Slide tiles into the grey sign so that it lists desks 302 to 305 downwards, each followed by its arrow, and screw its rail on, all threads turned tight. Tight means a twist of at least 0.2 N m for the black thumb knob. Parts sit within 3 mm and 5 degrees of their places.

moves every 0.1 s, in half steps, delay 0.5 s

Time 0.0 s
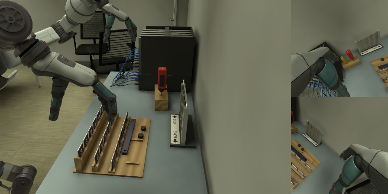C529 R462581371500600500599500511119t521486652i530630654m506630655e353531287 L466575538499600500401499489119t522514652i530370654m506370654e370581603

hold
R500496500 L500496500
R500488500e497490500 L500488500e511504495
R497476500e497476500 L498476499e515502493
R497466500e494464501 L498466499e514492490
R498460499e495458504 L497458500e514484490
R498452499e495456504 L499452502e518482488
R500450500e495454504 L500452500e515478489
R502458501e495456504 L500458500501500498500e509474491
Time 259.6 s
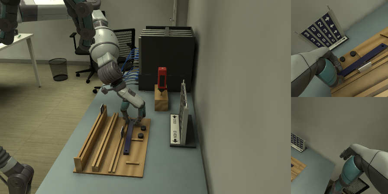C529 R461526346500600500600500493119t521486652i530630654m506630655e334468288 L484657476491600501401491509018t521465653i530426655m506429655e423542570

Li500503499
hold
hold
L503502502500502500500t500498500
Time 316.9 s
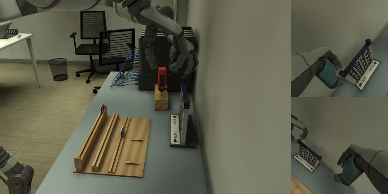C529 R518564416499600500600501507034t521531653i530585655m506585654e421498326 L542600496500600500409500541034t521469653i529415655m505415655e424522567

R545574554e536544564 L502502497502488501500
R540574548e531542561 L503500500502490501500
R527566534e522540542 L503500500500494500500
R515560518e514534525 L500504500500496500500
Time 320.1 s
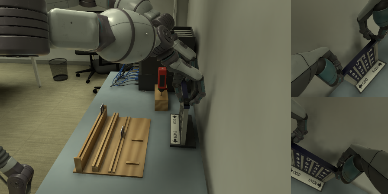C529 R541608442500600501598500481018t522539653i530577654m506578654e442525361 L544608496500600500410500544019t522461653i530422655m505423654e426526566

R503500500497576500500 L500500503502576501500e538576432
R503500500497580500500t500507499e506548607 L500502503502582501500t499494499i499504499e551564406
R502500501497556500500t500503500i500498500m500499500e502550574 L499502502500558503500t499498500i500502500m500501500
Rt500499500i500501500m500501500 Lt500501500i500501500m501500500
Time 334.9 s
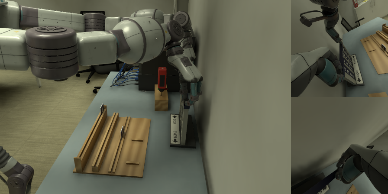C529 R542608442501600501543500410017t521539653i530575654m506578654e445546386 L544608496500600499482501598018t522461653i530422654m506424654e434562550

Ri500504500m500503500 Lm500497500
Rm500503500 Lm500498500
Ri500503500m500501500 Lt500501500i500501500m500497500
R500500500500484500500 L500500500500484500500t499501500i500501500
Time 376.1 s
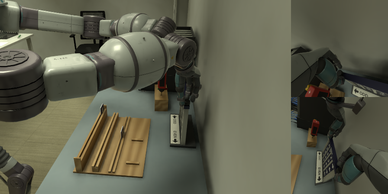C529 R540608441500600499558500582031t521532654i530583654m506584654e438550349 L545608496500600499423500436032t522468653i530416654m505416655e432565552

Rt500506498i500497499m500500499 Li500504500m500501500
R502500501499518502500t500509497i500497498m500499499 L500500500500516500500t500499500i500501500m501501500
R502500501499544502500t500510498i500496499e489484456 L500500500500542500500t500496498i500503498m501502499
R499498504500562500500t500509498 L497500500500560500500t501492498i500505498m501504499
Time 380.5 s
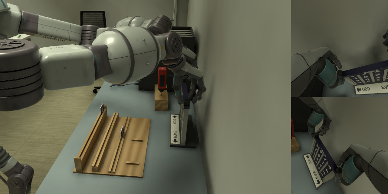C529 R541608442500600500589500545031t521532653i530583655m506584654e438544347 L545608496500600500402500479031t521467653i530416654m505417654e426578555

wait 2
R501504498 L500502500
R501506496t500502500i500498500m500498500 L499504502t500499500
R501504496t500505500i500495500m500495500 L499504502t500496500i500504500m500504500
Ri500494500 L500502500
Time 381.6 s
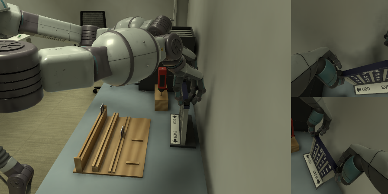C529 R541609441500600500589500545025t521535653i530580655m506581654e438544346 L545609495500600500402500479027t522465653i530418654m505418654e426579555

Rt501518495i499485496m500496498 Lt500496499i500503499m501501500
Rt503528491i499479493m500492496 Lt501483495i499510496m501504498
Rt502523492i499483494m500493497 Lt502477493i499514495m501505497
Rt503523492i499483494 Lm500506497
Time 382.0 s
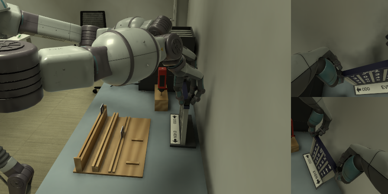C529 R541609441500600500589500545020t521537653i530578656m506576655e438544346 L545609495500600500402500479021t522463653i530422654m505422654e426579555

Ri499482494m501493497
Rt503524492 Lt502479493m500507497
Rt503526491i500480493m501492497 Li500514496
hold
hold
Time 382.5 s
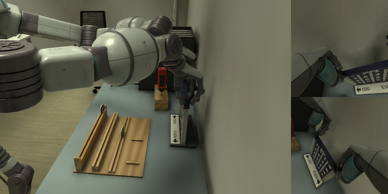C529 R541609441500600500589500545016t521539653i530576655m506575654e438545346 L545609495500600500402500479016t522460652i530424654m505424654e426579555

hold
Rt503529489i498479492m500491496 Lt501480494i499512496m501506498
Rt503532488i498477491m500490496 L499500502
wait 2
Lt502477492i499515495m500508497
hold
L499500502500502500500t502473490i499518493m500509496
R501500498500506500500 L499500502500508500500t503471489i499519493m501510496
R500500500500514500500e502488504 L500500503500514500500t503470489i499520492m501511496
R500500500500516500500 L500500503500516500500
R501500498500516500500 L500500503500516500500
R501500498500518500500t504529489i498479492m501492496 L499500502500516500500
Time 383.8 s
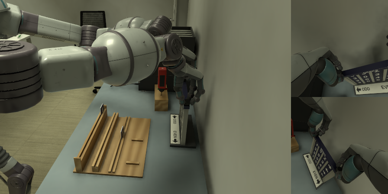C529 R541609441500600500589500545015t522539653i531575655m505574654e438545346 L545609495500600500402500479016t522460653i530425654m505424654e426579555

R501500498500518500500t505530489 L499500502500518500500
R501500498497518500500t506532488i498478491m501491496 L499500502500518500500t499471488
R501500498497518500500 L502500501499518502500
R501500498500518500500 L502500501499518502500
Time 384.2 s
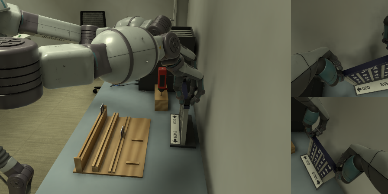C529 R541609441500600501593500537014t520539653i531575655m505574654e438543347 L544609495500600500401500489015t524460653i531425654m506425654e425578556

R502500497500518500500 L500500500500518500500
R502500497500518500500t509531488m501489495 L500500500500518500500
R502500497500518500500e503490510 L502500501500518500500t497471489
R501500498500518500500 L502500501500518500500
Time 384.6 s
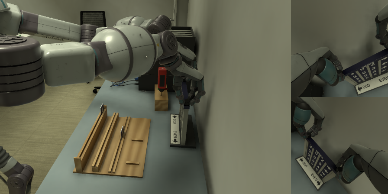C529 R541609441500600500597500523015t518540653i531574655m505575654e439542349 L544609496500600500400500503014t526459653i531425654m505425654e424578558

R500500497499518502500 L500500500500518500500
R500500497499518502500 L500500500500518500500
R500500497498518499500 L500500500500518500500t496471488
R500500497498518499500t510532488 L500500500499518502500
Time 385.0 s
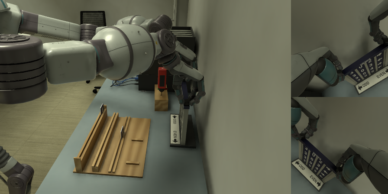C529 R541609441500600501599500511015t518539653i531574655m505575654e440542350 L544609496500600500401500515014t526459653i531425654m505426654e423578559

R501500496499518502500 L500500500499518502500
R501500496499518502500 L500500500500518500500t495471488
R500500497500520500500 L500500500500518500500
R500500497500520500500t511532488 L500500500500518500500
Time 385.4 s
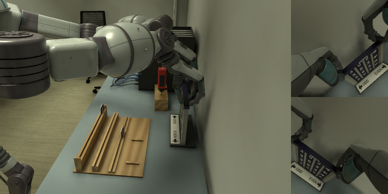C529 R541609441500600501600500498015t518540653i531574655m505575654e440541353 L544609496500600501404500527014t526459653i531425654m505426654e423577560

R500500497499518502500e505492518 L500500500500518500500t494471489
R500500497499518502500 L500500500500518500500
R500500497498520499500t512532488 L500500500500518500500
R500500497498520499500 L500500500500518500500t493471488
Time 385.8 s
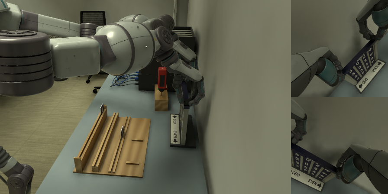C529 R541609442500600501599500486015t518540653i531574655m506575654e441541355 L544609496500600500408500539014t526459653i531425654m505426654e423577560

R500500497499518502500 L500502500500518500500
Rt513532488 L500502500500512500500
R500500497500506500500 Lt492472488
hold
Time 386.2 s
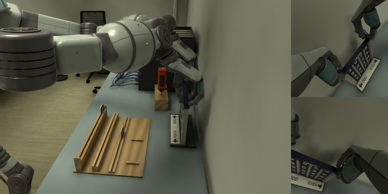C529 R541609441500600501597500475015t518539653i531574655m506575654e442540358 L544609496500600500413500549014t526459653i531425654m505426654e423577560

Rt514532487
Rt511525492i498483494m501492497 Lt496479493i499516495m501507497
Rt504509498i499494498m500497499 Lt497493498i500505498m500502499
Rt500499500i500501500m500501500 Lt500501500i500499500m500499500
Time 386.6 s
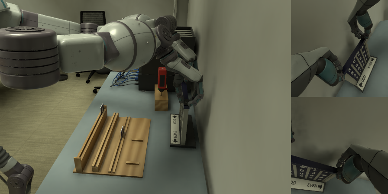C529 R541609441500600500594500467015t518539653i531574655m506575654e442541361 L544609496501600500417500556014t526459653i531425654m505426654e423577559

hold
Rt501500500i500501500m500501500 Lt499501500m500499500
Rt501500500m500501500 Li500499500m500499500
Rt500498500i500502500m500503500 Lt499502500i500497500m500497500
Rt501494500i500507499m500506500 Lt497507500i500493500m500491500
Rt503491500i499510499m500508500 Lt495510500i499492500m501489500
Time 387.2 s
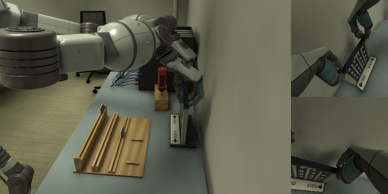C529 R541609441501600500594500466019t517537653i531577655m506576654e442541361 L544609496501600500418500557017t527461653i531423655m505425654e423577559

Rt503495500i499508499 Lt496506500i499495500m501493500
Rt502499500i499503500 Lm501498500
Rt501501500i500499500 Lt499500500
Rt501501500
Ri500499500
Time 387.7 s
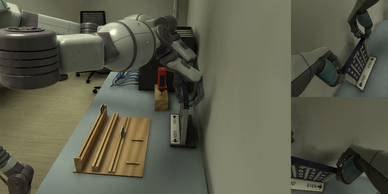C529 R541609441500600500594500465024t518535653i531579655m506579654e442541361 L544609496500600500418500557023t526463653i531420655m505421654e423577559

hold
hold
R500492500t500496500i500504500m500504500 L500492500t499504500i500496500m500496500
R500482500t500495500i500505500m500505500 L500482500i500495500m500495500
R500466500 L500464500
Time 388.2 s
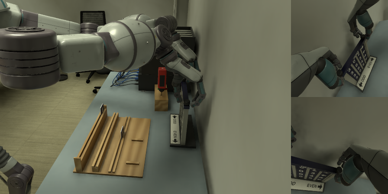C529 R541609441500600500594500465034t521530653i530585654m506585654e442541361 L544609496500600500418500557035t522470653i530415655m506414654e423577559

R496452499e501470496 L497452500t500502500
R481438496e496460485 L482436505e500472517
R462432495e492460473 L461432510e488472531
R437436495e487462459 L439436514e471478545
R417452493e484470450 L421452518e458488556
R414460491e482474449 L416460522
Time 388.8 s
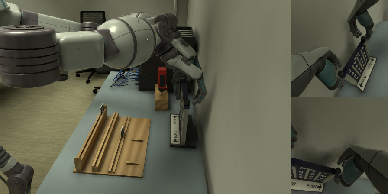C529 R541604441500600500594500466044t521526653i530590654m506590655e442537360 L544604496500600500418500557044t521473653i530410655m506410654e424574559

R418464491e484478457 L420462520
R433468494e487480469 L432470516
R447478495e490484476 L448478512
R463488496 L466486510
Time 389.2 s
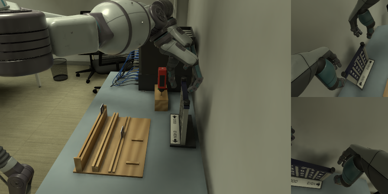C529 R531591440501600500594499465044t521526653i530590654m506590655e440529352 L535591498501600501418500557044t521474653i530410655m506409654e418570569

R480490498 L481490506
R491496499 L492496501
L498500499
hold
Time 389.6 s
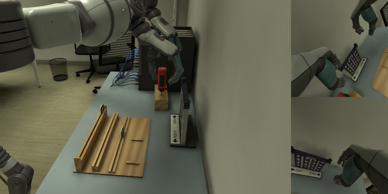C529 R515583439502600500594499466044t521526653i530590654m506590655e437525343 L518583502501600501418501557045t521474653i530410655m506409654e409568579

hold
hold
hold
hold
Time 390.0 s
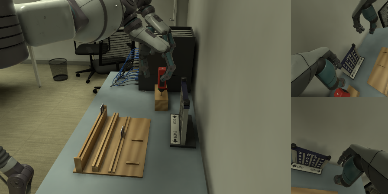C529 R511581438501600500594499466044t521526653i530590654m506590655e436524342 L514581503501600500418500557045t521474653i530410655m506409654e408567581

hold
hold
hold
hold
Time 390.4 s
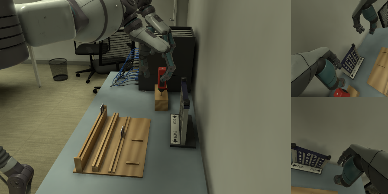C529 R511582438500600500594500466044t521526653i530590654m506590655e436524342 L515582503500600500418500557045t521474653i530410655m506409654e408567580

hold
hold
hold
hold
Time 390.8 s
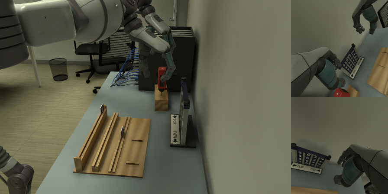C529 R511582438500600500594500466044t521526653i530590654m506590655e436524342 L515582503500600500418500557045t521474653i530410655m506409654e408567580

hold
hold
hold
hold
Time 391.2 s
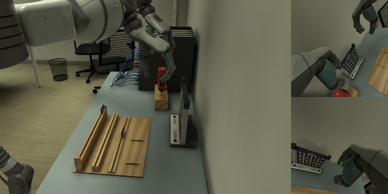C529 R511582438500600500594500466044t521526653i530590654m506590655e436524342 L515582503500600500418500557045t521474653i530410655m506409654e408567580

done
